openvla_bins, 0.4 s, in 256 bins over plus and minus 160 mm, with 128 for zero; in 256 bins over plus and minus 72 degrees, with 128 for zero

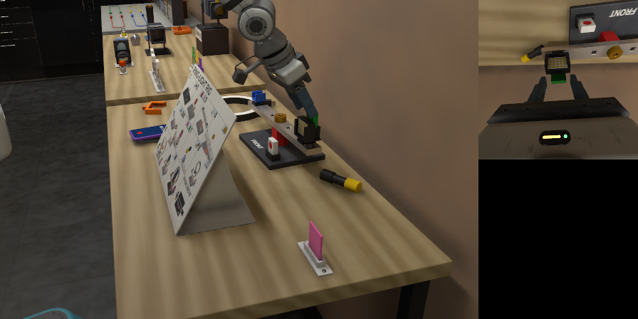R 142 -113 1002, 48 70 53, -34 -40 85, 47. Base. Camera 1220, -2 -90 -44

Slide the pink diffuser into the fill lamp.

121 133 68 126 125 136 163 128 128 128
